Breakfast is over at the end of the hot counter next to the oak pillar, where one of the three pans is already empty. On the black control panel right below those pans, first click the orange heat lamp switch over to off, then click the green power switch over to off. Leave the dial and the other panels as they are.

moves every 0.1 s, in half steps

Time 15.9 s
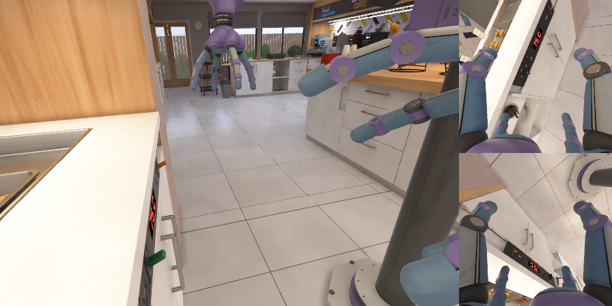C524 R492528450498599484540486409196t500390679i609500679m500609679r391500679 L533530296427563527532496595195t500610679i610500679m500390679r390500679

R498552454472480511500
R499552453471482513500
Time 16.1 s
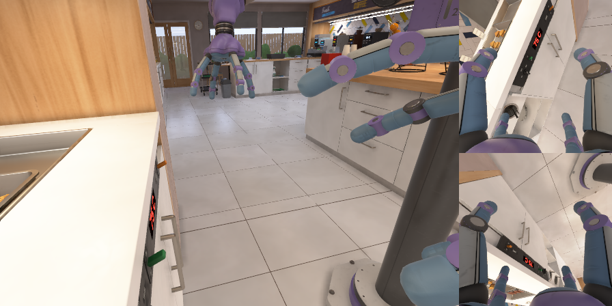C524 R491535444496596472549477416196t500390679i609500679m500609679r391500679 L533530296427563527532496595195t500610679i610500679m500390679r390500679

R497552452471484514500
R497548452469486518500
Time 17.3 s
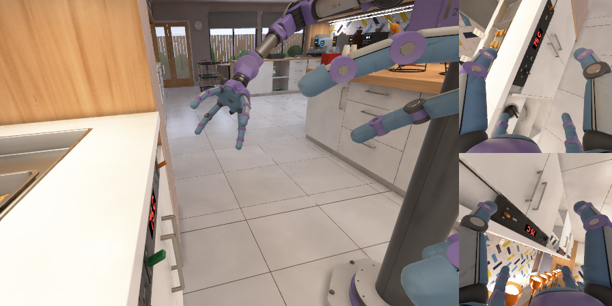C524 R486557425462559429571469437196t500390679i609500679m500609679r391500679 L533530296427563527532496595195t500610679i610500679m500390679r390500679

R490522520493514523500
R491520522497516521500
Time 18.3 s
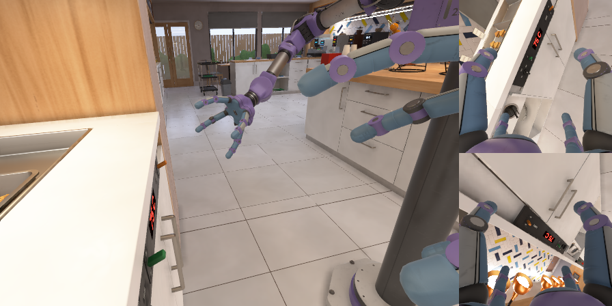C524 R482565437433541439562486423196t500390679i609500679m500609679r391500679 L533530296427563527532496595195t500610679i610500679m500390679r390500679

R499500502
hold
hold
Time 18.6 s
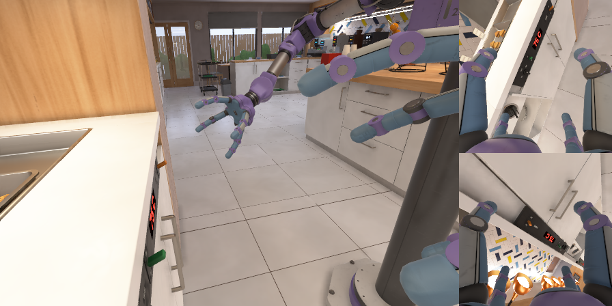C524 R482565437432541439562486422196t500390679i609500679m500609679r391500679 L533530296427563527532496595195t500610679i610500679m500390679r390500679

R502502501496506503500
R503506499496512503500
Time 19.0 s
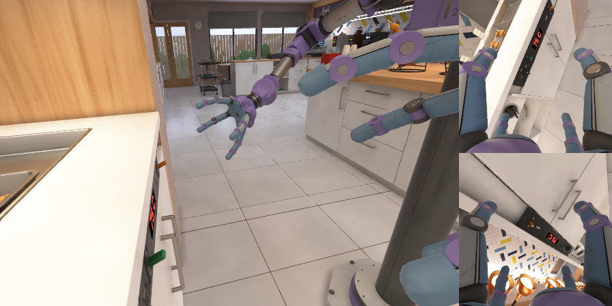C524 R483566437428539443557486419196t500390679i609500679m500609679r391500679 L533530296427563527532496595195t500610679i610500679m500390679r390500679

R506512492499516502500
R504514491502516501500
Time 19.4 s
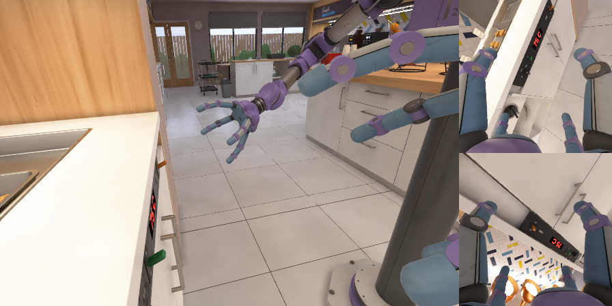C524 R483569436421539452547487413196t500390679i609500679m500609679r391500679 L533530296427563527532496595195t500610679i610500679m500390679r390500679

R498524477508518493500
R495526469510518489500
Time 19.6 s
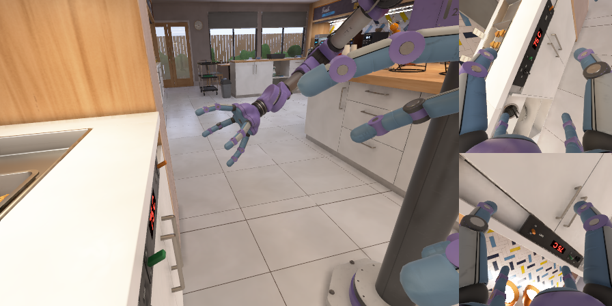C524 R483572434419542458541488409196t500390679i609500679m500609679r391500679 L533529296427563527532496595195t500610679i610500679m500390679r390500679

R492530458513516482500
R485534448518512478500
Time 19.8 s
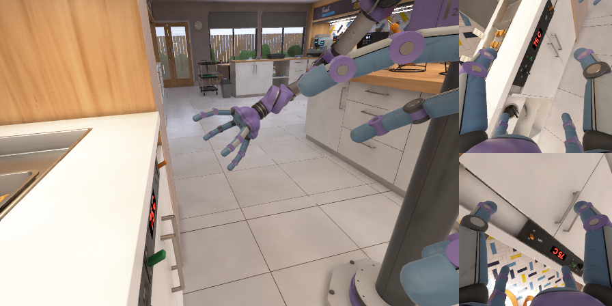C524 R482575430420549465534490407196t500390679i609500679m500609679r391500679 L533529296427563527532496595195t500610679i610500679m500390679r390500679

R479536443520508474500
R475536443520506472500
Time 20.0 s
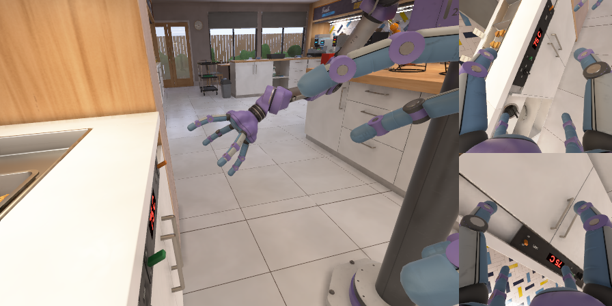C524 R480579424424558472530493405196t500390679i609500679m500609679r391500679 L533530296427563527532496595195t500610679i610500679m500390679r390500679

R471532446519504469500
R469526449519502469500
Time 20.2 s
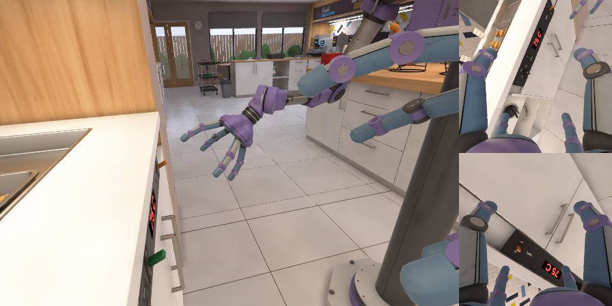C524 R477583418430568477529497404196t500390679i609500679m500609679r391500679 L533530296427563527532496595195t500610679i610500679m500390679r390500679

R460514463516500472500
R452508474510498476500
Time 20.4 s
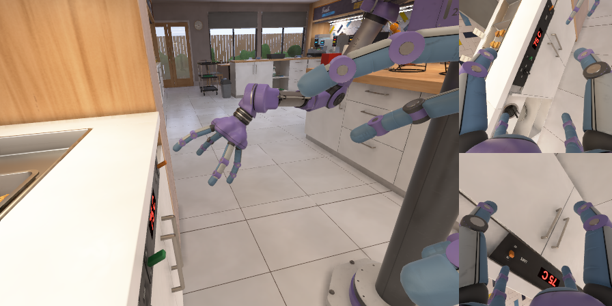C524 R473585414438576481529500404196t500390679i609500679m500609679r391500679 L533530296427563527532496595195t500610679i610500679m500390679r390500679

R458512486506500483500
R472522493504500488500
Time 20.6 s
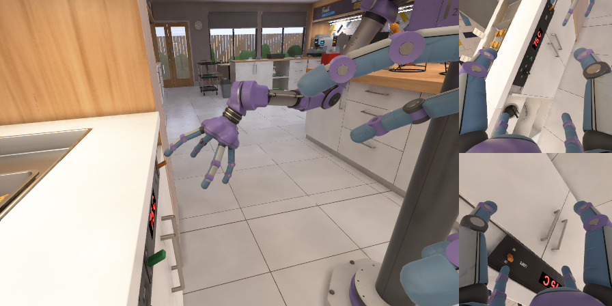C524 R469586412442580482529500404196t500390679i609500679m500609679r391500679 L533530296427563527532496595195t500610679i610500679m500390679r390500679

R487530498
R496534503
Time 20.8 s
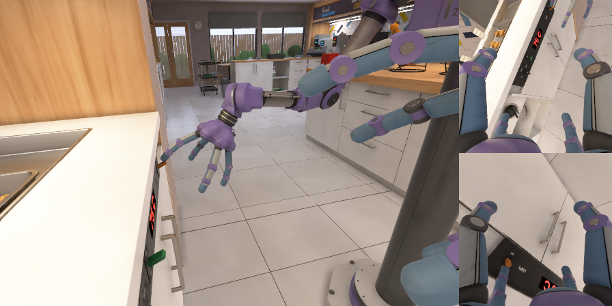C524 R467590411445582483529500404196t500390679i609500679m500609679r388500678 L533530296427563527532496595195t500610679i610500679m500390679r390500679

R504540502
R505542503r506500503
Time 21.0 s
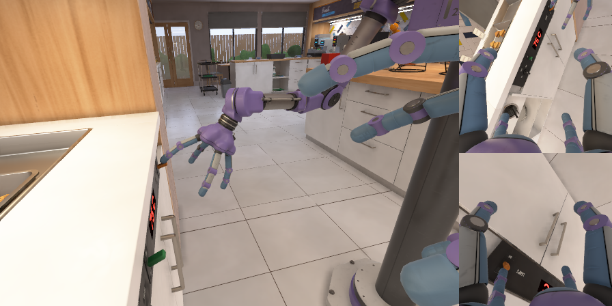C524 R467592411445581483529500404196t500390679i609500679m500609679r385500676 L533529296427563527532496595195t500610679i610500679m500390679r390500679

R503540504r508500503
R503538504r509500504
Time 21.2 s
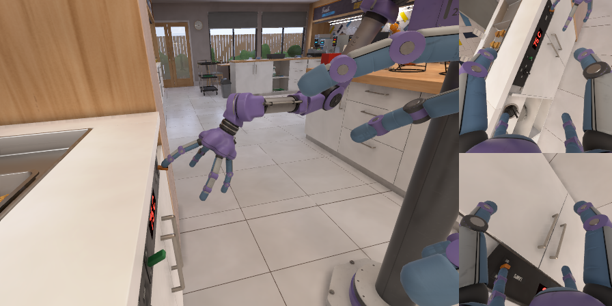C524 R467596412444581483529500404196t500390679i609500679m500609679r384500676 L533529296427563527532496595195t500610679i610500679m500390679r390500679

R503526504r511500504
R503518504r514500505
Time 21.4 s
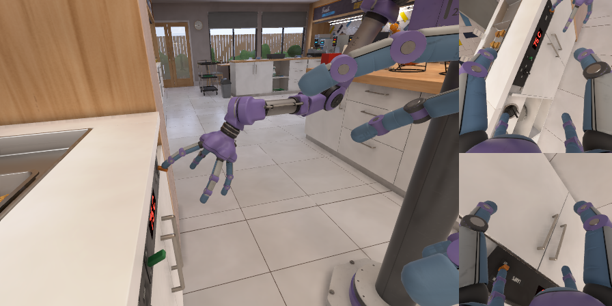C524 R468598412443580482529500404196t500390679i609500679m500609679r381500675 L533529296427563527532496595195t500610679i610500679m500390679r390500679

Rr517500507
Rr519500507
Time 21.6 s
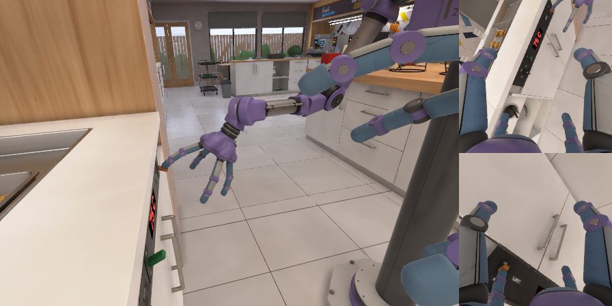C524 R467598412442580482529500404196t500390679i609500679m500609679r381500675 L533529296427563527532496595195t500610679i610500679m500390679r390500679

R504510502r521500508
R511490501r523500508
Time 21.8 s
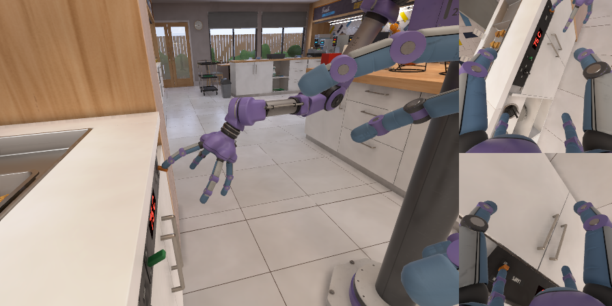C524 R467598411442580482529500404196t500390679i609500679m500609679r382500675 L533529296427563527532496595195t500610679i610500679m500390679r390500679

R519468498r524500509
R527448486r519500506
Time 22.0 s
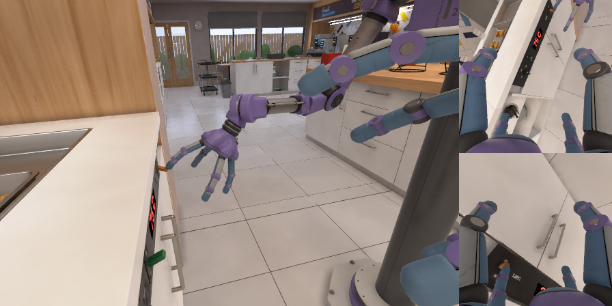C524 R469596411443580482529500404196t500390679i609500679m500609679r393500680 L533530296427563527532496595195t500610679i610500679m500390679r390500679

R530436466r502500501
R531452437497492496500r490500497
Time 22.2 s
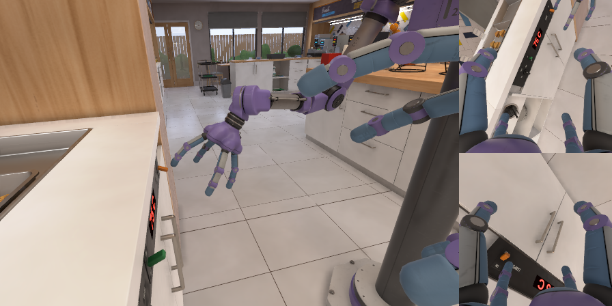C524 R472590409444581483529500404196t500390679i609500679m500609679r404500683 L533530296427563527532496595195t500610679i610500679m500390679r390500679

R527476413495482497500r487500496
R527494400494480499500r490500497
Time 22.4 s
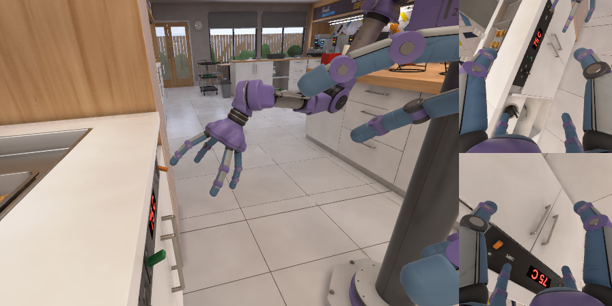C524 R476586399446582478535498406196t500390679i609500679m500609679r396500681 L533530296427563527532496595195t500610679i610500679m500390679r390500679

R527498395494480499500
R525498394492482498500
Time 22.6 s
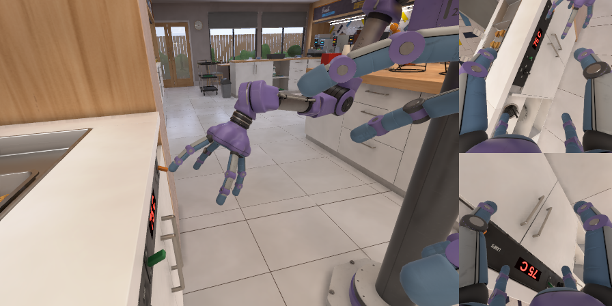C524 R479586388448581472542496409196t500390679i609500679m500609679r391500680 L533530296427563527532496595195t500610679i610500679m500390679r390500679

R524500392492482498500r499500499
R526500393492480498500
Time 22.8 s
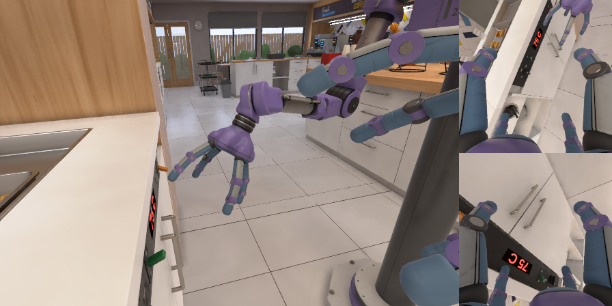C524 R481586376451581467548493412196t500390679i609500679m500609679r391500679 L533530296427563527532496595195t500610679i610500679m500390679r390500679

R526498392493480501500
R525500394493482501500
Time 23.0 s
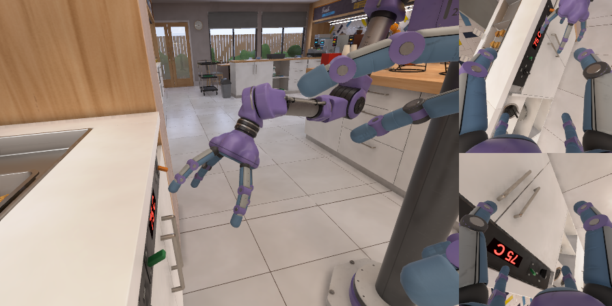C524 R484586364454580461554491416196t500390679i609500679m500609679r391500679 L533530296427563527532496595195t500610679i610500679m500390679r390500679

R525500394492482498500
R521500403492482498500
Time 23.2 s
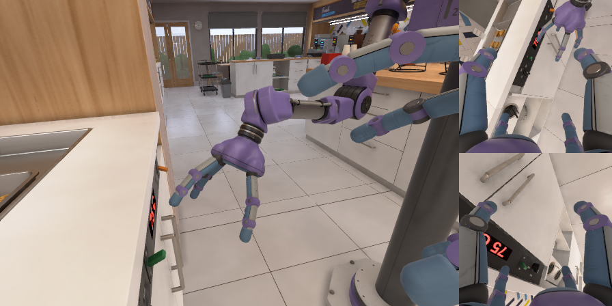C524 R487586355456579458558489419196t500390679i609500679m500609679r391500679 L533530296427563527532496595195t500610679i610500679m500390679r390500679

R511500414494486499500
R497502425496492500500
